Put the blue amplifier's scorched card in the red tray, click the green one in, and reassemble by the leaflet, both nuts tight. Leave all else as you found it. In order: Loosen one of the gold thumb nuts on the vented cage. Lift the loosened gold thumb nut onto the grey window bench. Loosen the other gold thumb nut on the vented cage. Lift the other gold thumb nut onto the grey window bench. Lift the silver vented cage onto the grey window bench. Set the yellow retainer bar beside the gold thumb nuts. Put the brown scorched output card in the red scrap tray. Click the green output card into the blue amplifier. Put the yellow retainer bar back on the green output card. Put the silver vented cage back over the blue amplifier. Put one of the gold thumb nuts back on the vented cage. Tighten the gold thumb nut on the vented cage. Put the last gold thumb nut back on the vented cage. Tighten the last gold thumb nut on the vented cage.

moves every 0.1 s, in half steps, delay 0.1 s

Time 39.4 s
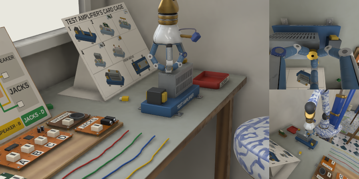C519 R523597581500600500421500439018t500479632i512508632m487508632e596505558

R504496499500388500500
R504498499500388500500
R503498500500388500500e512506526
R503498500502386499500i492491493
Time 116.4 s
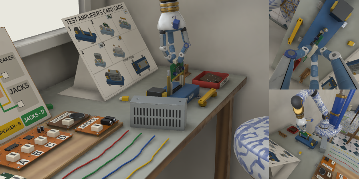C519 R529590595510599489410514541007t500484649i505508647m492505646e602517584

hold
R500500500495498504500
R501498502489492512500
R501500502488492513500
R501506502492496507500
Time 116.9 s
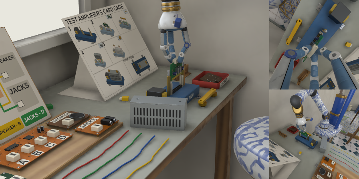C519 R529590595506599485408511537007t500484649i505508647m492505646e604518585

R500512500
R500512500
R502512499
R500512500
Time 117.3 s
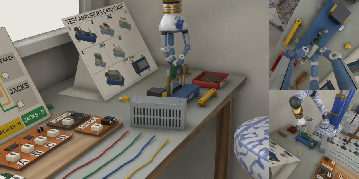C519 R529592595505598482407511536007t500484649i505508647m492505646e605519587

R500512500
R500510500
R500510500
R500510500
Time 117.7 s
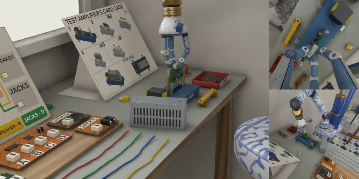C519 R529595595505598482407511536007t500484649i505508647m492505646e605520587

R500512500
R500512500
R500512500
R500510500
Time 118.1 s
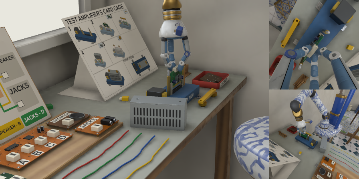C519 R529597595505598482407511536007t500484649i505508647m492505646e604520588

R500510500
R500510500
R500512500
R500512500e502508509
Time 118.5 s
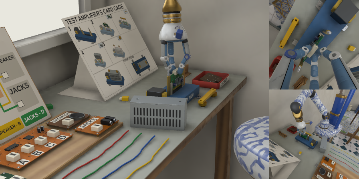C519 R529600595505598482407511536007t500484649i505508647m492505646e604521588

R500508500
R500500500
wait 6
R502506499
R502510499
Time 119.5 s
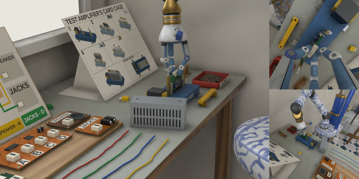C519 R529601595505598482407511536007t500484649i505508647m492505646e604522589

hold
R500508500
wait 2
R502500499
R502494499
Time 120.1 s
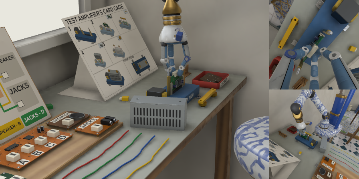C519 R529601595505598482407511536007t500485649i505508647m492505646e604522590

R502494499
hold
hold
Rt500492498i507504500m493504500
hold
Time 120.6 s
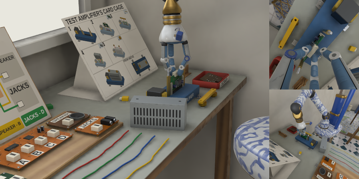C519 R529601595505598482407511536008t500485649i505508647m492506646e604521589

Rt500492498
Rt500490498i507503499m493503499
Rt500487500i507503499m493504499
Rt500492501i508503500m492504500
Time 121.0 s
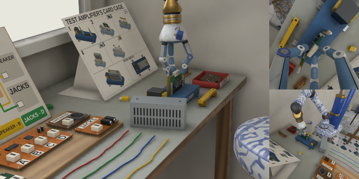C519 R529600595505598482407511536026t500474646i512512646m484510646e605521589

Rt500498501i511503501m490505501
Rt500503500i511503501m490505501
Ri510503500
Rt500502500i507502500
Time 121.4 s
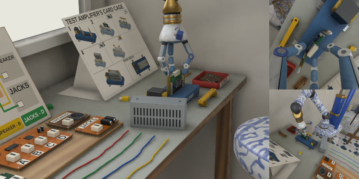C519 R529600595505598482407511536042t500469647i522515647m475515646e605521589

hold
Rt500501500
R500496500
R500480500
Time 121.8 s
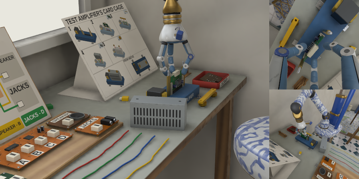C519 R529600595505598482407511536048t500471647i529517647m471517646e605521589

R504460499
R522442495504502502500
R545436491508504501500
R575456483511506501500
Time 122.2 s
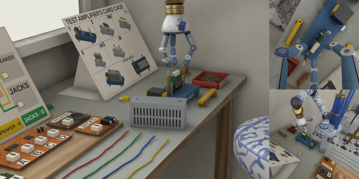C519 R531593595504599483407510536048t500471647i529517647m471517646e607518585

R595488479511508501500e580450418
R592532479511508501500
R575566483511508501500
R546584489508508501500
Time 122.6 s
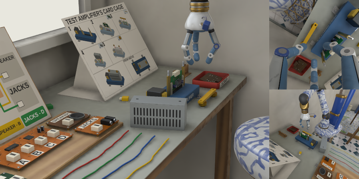C519 R550592591501600493410504543048t500471647i529517647m471517646e621508569

R526584493508506501500
R511570498507504502500
R506550498506504500500
R502524499503502500500
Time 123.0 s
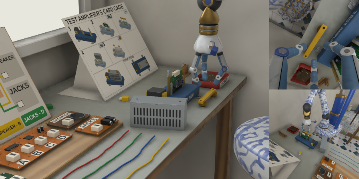C519 R555608590500600499412501547048t500471647i529517647m471517646e622506566

hold
hold
hold
R500514500
R498530501501498502500
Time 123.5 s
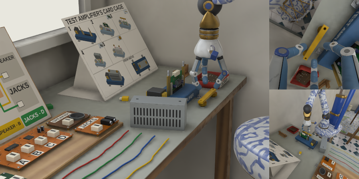C519 R555610590500600500412500547048t500471647i529517647m471517646e621506566

R498536501
R500530500
R500522500
R500516500
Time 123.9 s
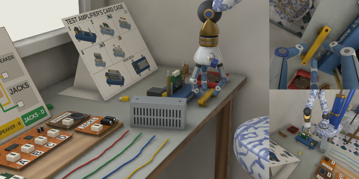C519 R555617590500600500411500546048t500471647i529517647m471517646e619508570

R500508500
hold
R502500499
hold
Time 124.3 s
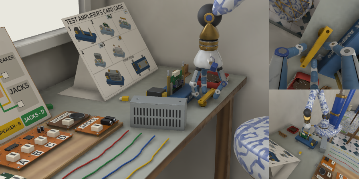C519 R555619590500600500411500546048t500471647i529517647m471517646e618508571

Rt500505501i496498501m503498501
hold
Rt500505501m503498501
Rt500505500i495497499m504497500
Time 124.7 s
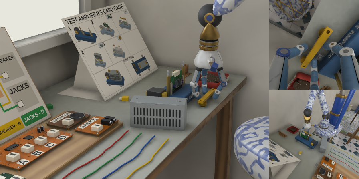C519 R555619590500600500411500546043t500475648i527516647m472516647e619508571

Rt500506500i495497499m505497500
Rt500507499m505497499
Rt500507499
Rt500508498
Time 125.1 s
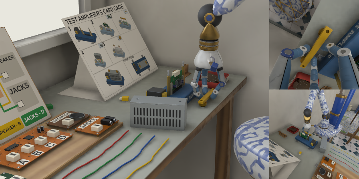C519 R555619590500600500411500546033t500480648i523513647m476513647e618508571

hold
Rt500507499i499498500m502498500
Ri499496499m502497499
Rt500507499i499494499m503495499
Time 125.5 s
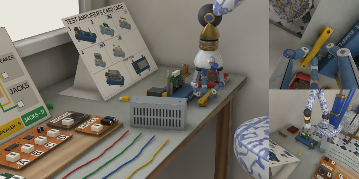C519 R555619590500600500411500546028t500485648i522514647m478514647e619508571

Rt500508497i499493498m503493498
R500498500i498492498m503492498
R500490500e507502502
R500476500e512498492
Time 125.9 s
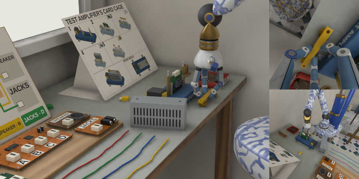C519 R555619590500600500411500546027t500486649i522513647m478513647e619508571

R501454502
R500436500
R500416500
R498404501e522488465
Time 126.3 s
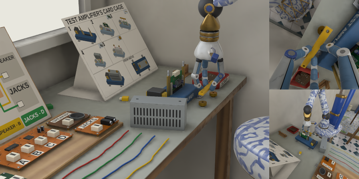C519 R555610590499600501411499546027t500485649i522512647m479512647e622506566

R484402503e513494481
R466410506
R437440512499502498500
R417472516e432510537
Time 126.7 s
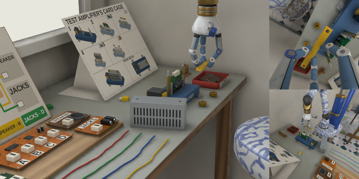C519 R551590591499600501411499546027t500485649i522512647m479512647e624504561

R412490518e434520555
R428498514e448524553
R445500510
R462500509
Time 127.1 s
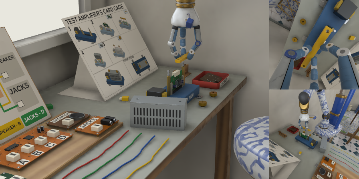C519 R535587594501600500412501547027t500485649i522512647m479512647e611508570

R481500506
R493500501
hold
hold
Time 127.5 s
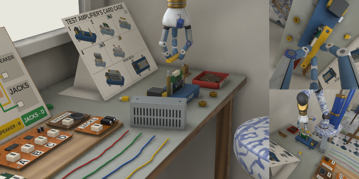C519 R530587595500600500412500547027t500485649i522512647m479512647e607510573

R498514501498502494500
R497526503495502488500
R495528504495502488500
R500520500
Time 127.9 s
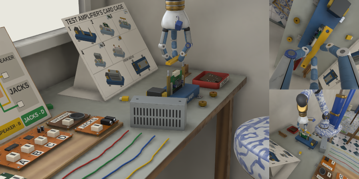C519 R530588595503600499412503548027t500485649i522512647m479512647e605511576

R502510499
hold
hold
R500500500
R500502500
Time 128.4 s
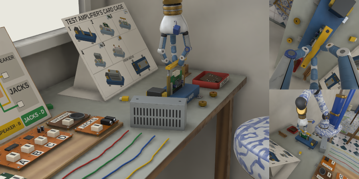C519 R530592595507600497413507548027t500485649i522512647m479512647e603513577

R498504501
R498506501
R500510500
R502512499
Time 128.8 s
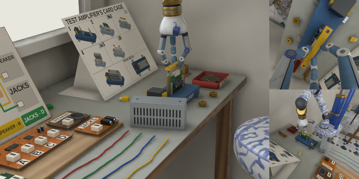C519 R530593595507600497413507548027t500485649i522512647m479512647e603513578

R500512500
R500510500
R500510500
R500512500
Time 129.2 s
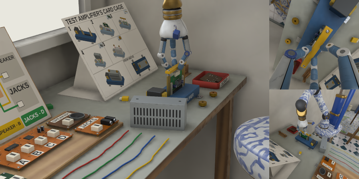C519 R530596595507600497413507548027t500485649i522512647m479512647e603513578

R500512500
R500510500
R502506499
R500500500
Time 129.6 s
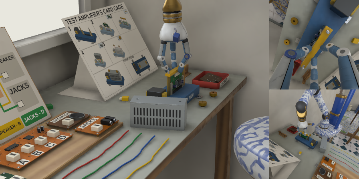C519 R530598595507600497413507548027t500485649i522512646m479512647e602514579

hold
Ri500501500m499500500
hold
Ri499501500
Ri499499500m500497499
Rt500502499i504502501m496501500
Rt500496499i504502500m496500499
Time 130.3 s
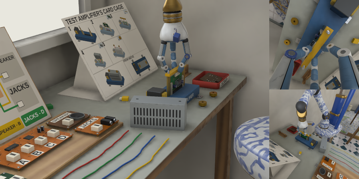C519 R530598595507600497413507548028t500486648i521514647m478514647e602514579

Ri503501499
Rt500496499i503501499m496501499
Rt500496499i504502500m495504501
Rt500496499m497503501
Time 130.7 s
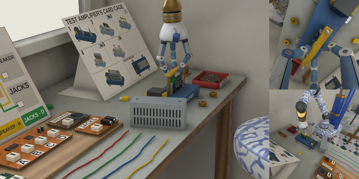C519 R530598595507600497413507548036t500482647i525516646m474515646e602514579

Rt500496499m498502501
Rt500495499i502500500
Rt500494500
Rt500494500
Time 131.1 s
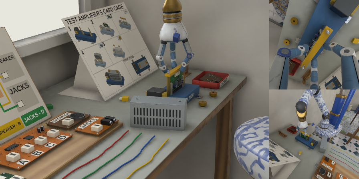C519 R530598595507600497413507548045t500476646i528517647m471517647e602514579

hold
hold
R500482500t500480500i512507500m487506500
R500464497500504500500t500475500i517510500m482509500
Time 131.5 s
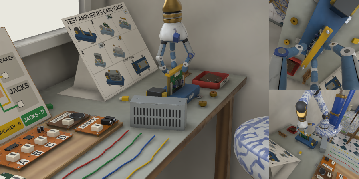C519 R530598595507600497413507548048t500471646i529517647m471517647e602514579

R494452481500518500500t500474500i520511500m480511500
R487448461501534502500
R479464433501548502500
R474484414504556502500
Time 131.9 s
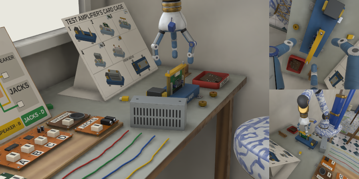C519 R528588589506600497422506562097t500443647i549528647m451528647e602510573

R469498405504560502500
R469500403503562503500e482484455
R470500404500562503500
R470500407501562504500
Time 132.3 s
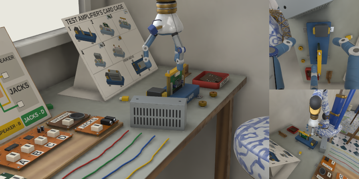C519 R522587570504600498456503590100t500442647i550529647m450529647e599505562

R469502403503562503500
R470504407503558503500
R477522427501554502500
R485542449500548503500
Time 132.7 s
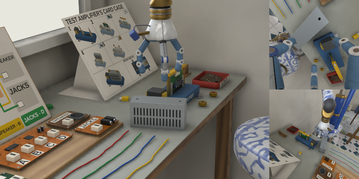C519 R516588550502600499498501600100t500442647i550529647m450529647e594504554

R491546474500536503500
R497538490500526503500
R500522497
R500506500501504502500
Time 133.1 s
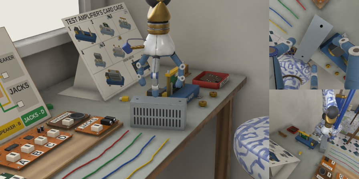C519 R514597545501600500522500597100t500442647i550529647m450529647e590505553

hold
hold
R500520497
R499538496500498500500
